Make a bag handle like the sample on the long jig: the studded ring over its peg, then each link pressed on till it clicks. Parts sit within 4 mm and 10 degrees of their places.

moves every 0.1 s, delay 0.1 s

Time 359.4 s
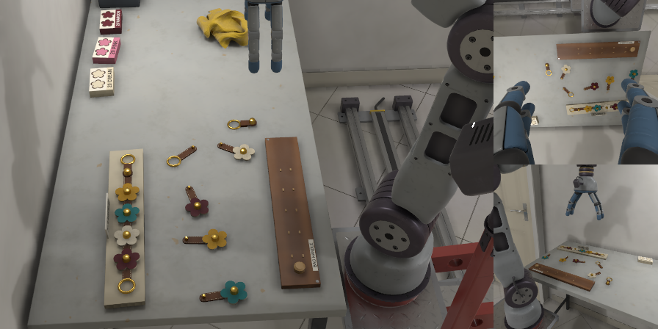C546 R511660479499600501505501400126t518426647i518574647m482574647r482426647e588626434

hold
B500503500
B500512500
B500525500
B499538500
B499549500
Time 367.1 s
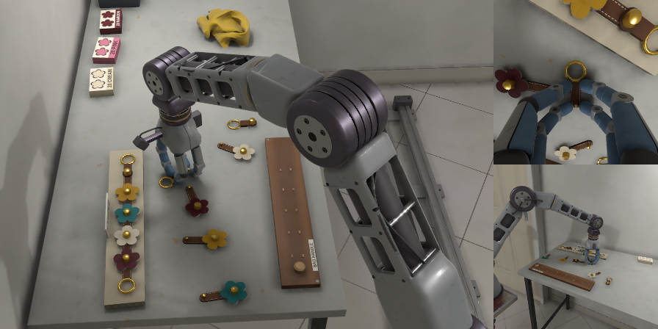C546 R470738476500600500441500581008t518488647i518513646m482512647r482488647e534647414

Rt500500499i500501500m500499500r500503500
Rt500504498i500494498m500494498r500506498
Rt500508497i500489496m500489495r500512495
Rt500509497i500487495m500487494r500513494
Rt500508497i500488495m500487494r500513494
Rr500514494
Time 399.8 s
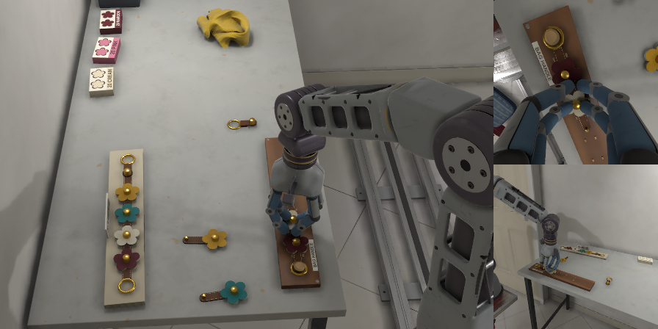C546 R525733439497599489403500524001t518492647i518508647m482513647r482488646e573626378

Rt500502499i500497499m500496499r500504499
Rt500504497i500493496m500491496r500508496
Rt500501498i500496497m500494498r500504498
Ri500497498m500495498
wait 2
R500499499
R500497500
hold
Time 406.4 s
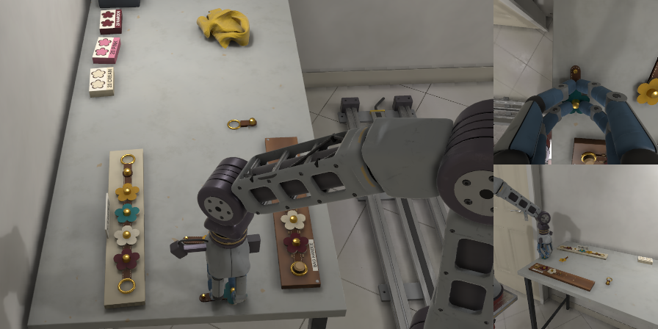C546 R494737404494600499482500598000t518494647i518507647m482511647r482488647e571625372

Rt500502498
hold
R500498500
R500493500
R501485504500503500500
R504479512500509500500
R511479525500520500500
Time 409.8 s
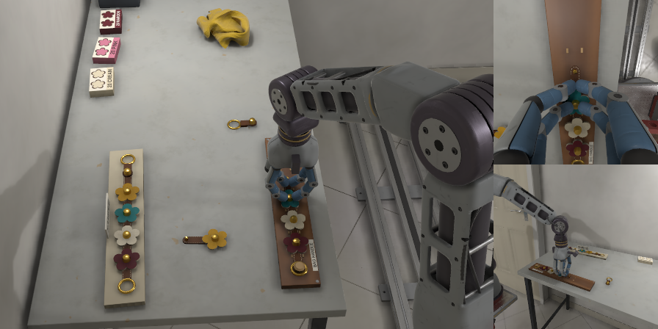C546 R524734461499600505600500506000t518494646i518507646m482511645r482489645e568627388

R500511500
R500503500
R500500500
R500499500
R500498500
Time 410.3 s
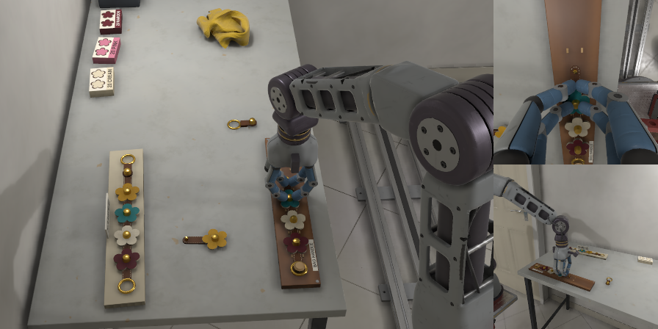C546 R524734461500600504600500506000t518494646i518507646m482511646r482489646e568627388

R500498500
hold
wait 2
Rt500501499m500496498r500505498
R500501500t500496500i500502500m500500499r500500499
R500500500t500491500i500508500m500505500r500495500
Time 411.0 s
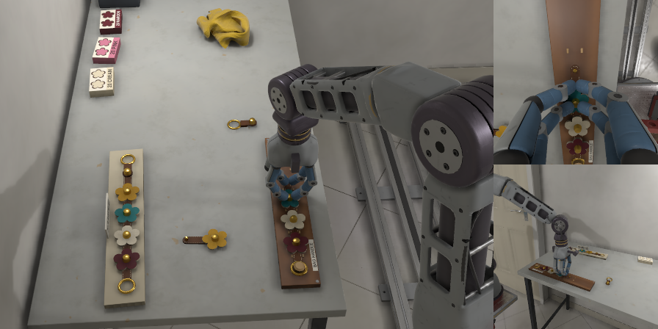C546 R524733461500600506600500506000t518494646i518507646m482510647r482489646e569627387

R500499500t500490500i500510500m500507500r500494500
R500495500t500493501i500508501m500507501r500494501
R499491500500499500500m500504500r500497500
R495486497500494500500
R488485493500487500500
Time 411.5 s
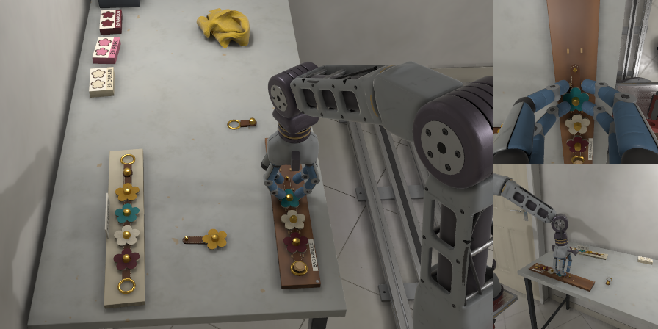C546 R524731461500600506600500506017t518483647i518516647m482517647r482483647e569627386

R477488487500476500500
R467495481500467501500
R462499477500461501500
R461500475500458500500
R461500474500457500500
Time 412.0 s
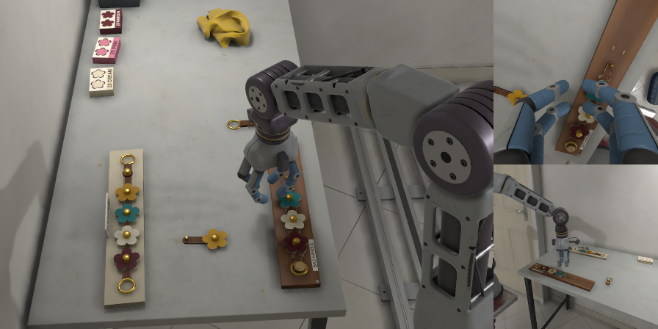C546 R512727453497600505587500550017t518483647i518517647m482517646r482483646e568627383

R461500473499457501500
R462500473499457501500
R464502473499459501500
R469507477500464500500
R476511482500472500500
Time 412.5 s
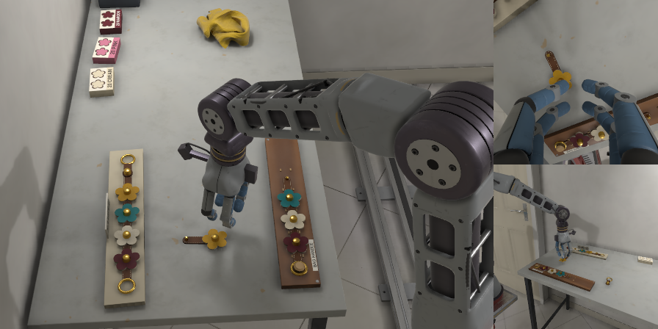C546 R492727439494600502528500596017t518483647i518517647m482517646r482483646e562627383

R486512489499483501500
R495509495499493501500
R499505499
R500502500500500500500
R500500500
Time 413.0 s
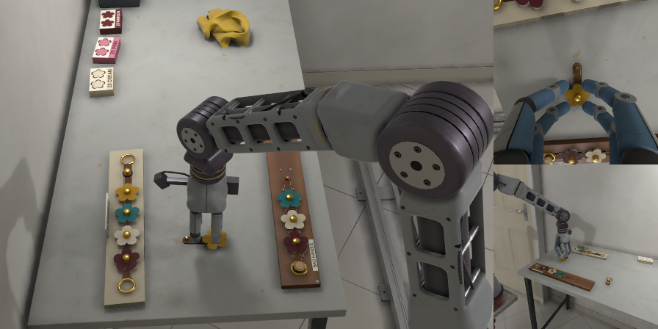C546 R485732433494600500500500600017t518483647i518517647m482517646r482483646e558628384

hold
R500501500
R499507501
R498513502
R498514502
R500509501
R500504500
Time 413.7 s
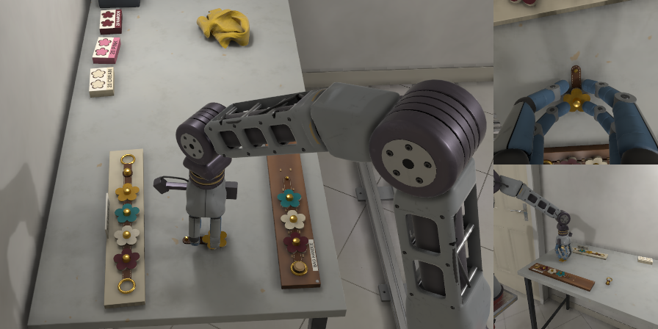C546 R484736434494600500501500600017t518483647i518517647m482517646r482483646e556629386

R500502500
hold
hold
R500500500t500503500i500498500m500499501r500501501
Rt500506500i500494500m500496501r500504501
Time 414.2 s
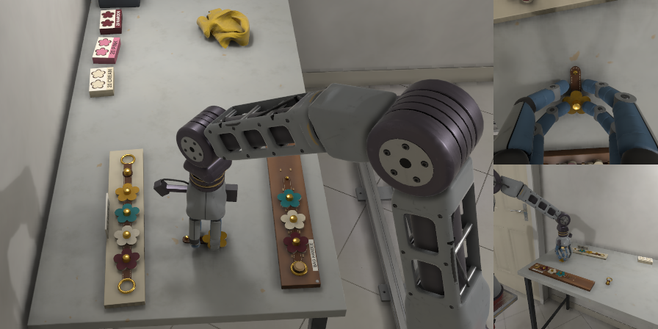C546 R484737434494600500501500600017t518483647i518517647m482517646r482483646e555629386

Rm500496500r500505500
Rt500506500i500494500m500494500r500506500
Rt500506500i500494500m500494500r500506500
Rt500506500i500494500m500499500r500503500
Ri500494499r500500499
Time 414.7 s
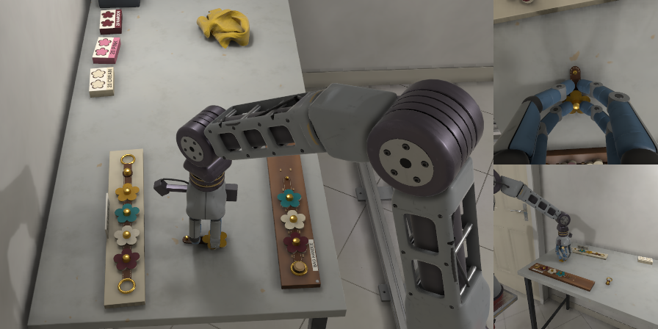C546 R484737434494600500501500600000t518493647i518509647m482513647r482488648e555629386

Rt500503498i500495497m500493497r500507497
Rt500505497i500492496m500489496r500511496
Rt500502498i500496498m500493498r500507498
Ri500497498
R500500500
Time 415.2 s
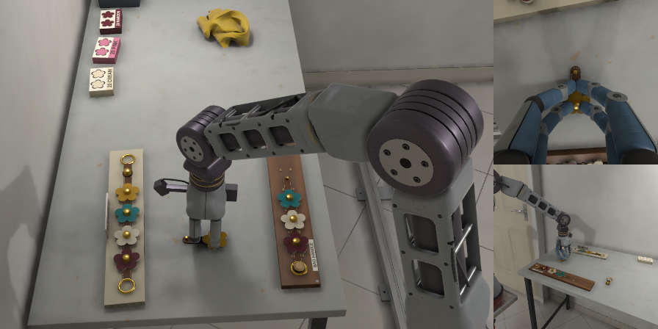C546 R484737434494600500501500600000t518494646i518507646m482512647r482489647e555629386

R500495500
R501489501500501500500
R505482506500506500500
R510478513500513500500
R520481524500524500500
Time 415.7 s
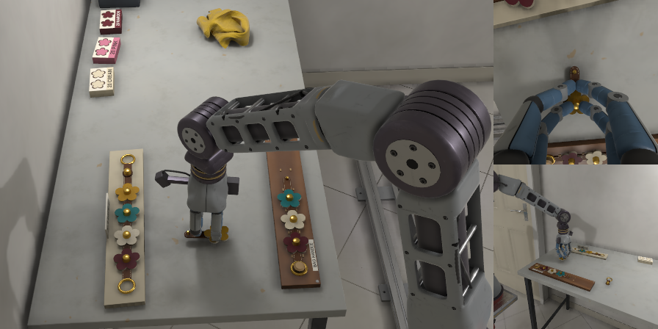C546 R486731436494600500506500600000t518494646i518507646m482512647r482489647e557629385

R529488532500533500500
R535494538500539500500
R537497539500542499500
R538500540500543499500
R539501539501543499500
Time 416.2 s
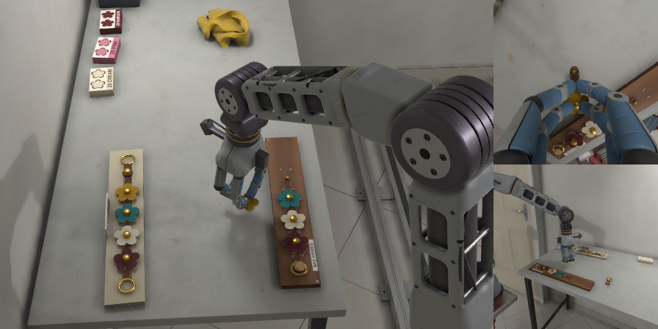C546 R502727453495600503565501576000t518494646i518507646m482512647r482489647e563628387

R540501539501543499500
R539501536501541499500
R534504531500536499500
R527508524500528499500
R516508514501517500500
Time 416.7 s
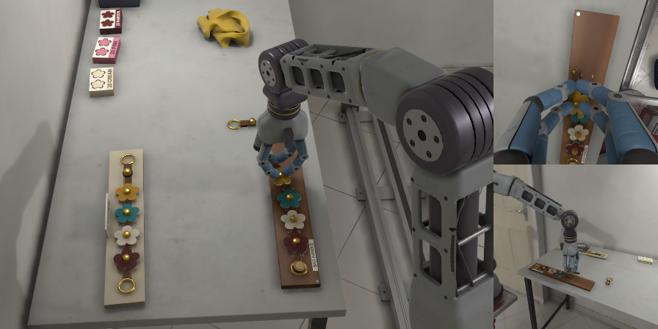C546 R521728472499600505599500516000t518494646i518507646m482512647r482489647e565629393

R507506505501507500500
R501503501
hold
hold
hold
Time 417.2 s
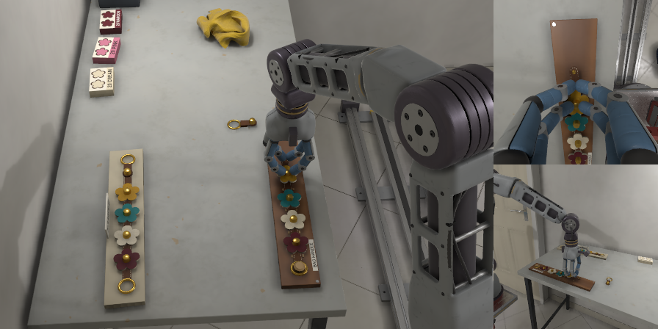C546 R524730475499600506600500506000t518494646i518507646m482512647r482489647e566629396

R500502500500502500500
R500504501500504500500
R500506501
R500507500
R500510500
R500512500
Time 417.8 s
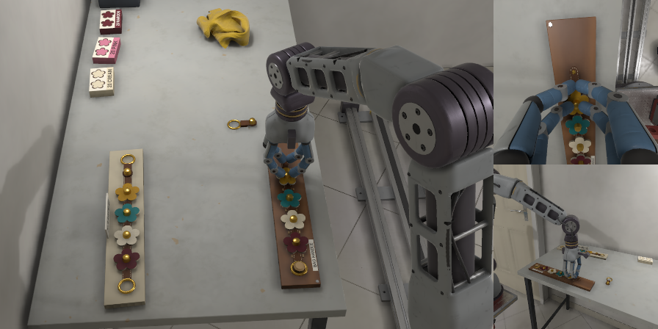C546 R524732475500600506600500502000t518494646i518507646m482511647r482489647e565630397

R500517500
R500522500
R500522500
R500519499
R500511499
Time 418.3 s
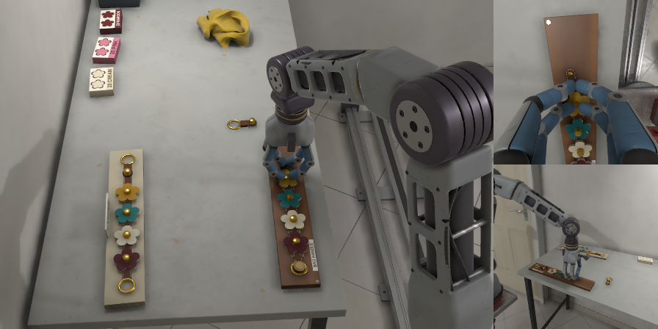C546 R524734475499600505600501502000t518494646i518507646m482511644r482491644e564630398

R500503499
R500500499
R500499499
R500499499
hold
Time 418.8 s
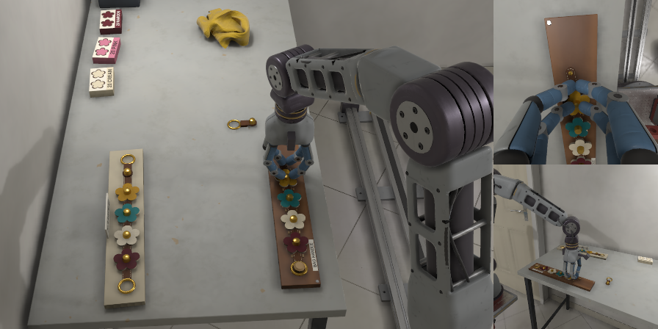C546 R524733475500600505600500502000t518494646i518507646m482512647r482490646e565630397

R500500500
hold
Rr500505498
hold
R500500500
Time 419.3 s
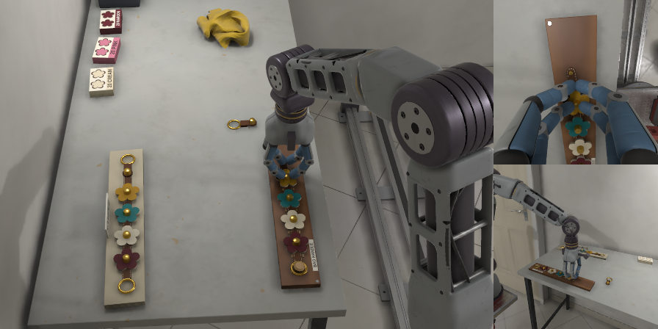C546 R524733475500600506600500502000t518494646i518507646m482512647r482490646e565630397

R500497500500502500500
R501494500500504500500
R501493500500506500500
R501494500500507500500t500503499i500496499
R500496500500505500500
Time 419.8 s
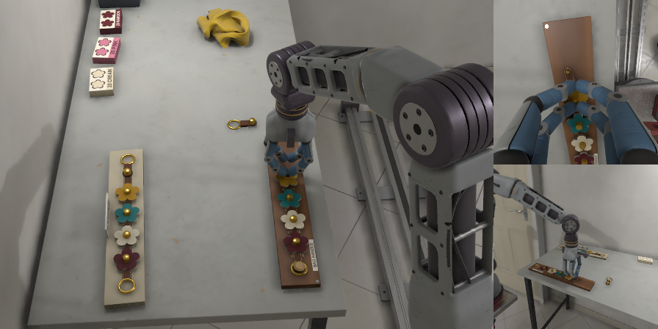C546 R524731475500600506600500496000t518494646i518507646m482508646r482494645e565630396

Rm500498499
hold
Rm500497499
Rm500498499
R500501500500494500500t500499499i500499499m500501500r500499500
R499501500500488500500t500493500i500505500m500506501r500494501
R498501500500484500500t500490500i500509500m500509501r500490501
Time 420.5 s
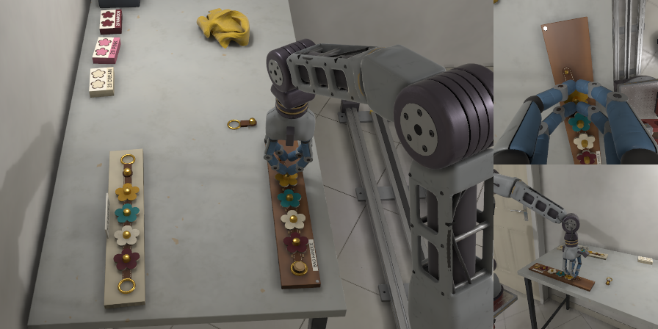C546 R524730475500600506600500496000t518494646i518507646m482508645r482493645e565630396

R498501499500484500500t500491501i500509501m500508501r500491501
R498503499500487500500r500494501
R499504500500491500500
R499505501
R500504500i500501500
